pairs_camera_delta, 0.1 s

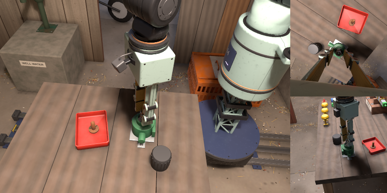R -4 45 677, -5 69 73, -35 -69 63, 47. Camera 620, 5 -69 -73

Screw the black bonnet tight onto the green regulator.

position x=+2 y=-12 z=-16 grip=+31
